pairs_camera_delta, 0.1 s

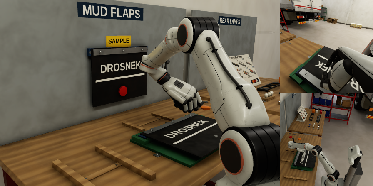R 230 79 1218, 24 77 60, 83 15 -53, 11, tips 25 44 155, 25 90 157, 9 62 105, -14 57 93, -31 55 85. Base. Camera 460, 1 -97 -23

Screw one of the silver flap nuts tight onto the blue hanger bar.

position x=+47 y=-8 z=+7 rotation rx=-0.7 ry=-8.6 rz=-5.1 grip=-1 thumb thumb_x=+0 thumb_y=+0 thumb_z=+0 index index_x=-1 index_y=+0 index_z=+1 middle middle_x=+0 middle_y=+1 middle_z=+1 little little_x=+1 little_y=+0 little_z=-1 | base forward=+0 left=+0 turn_left=+0.0
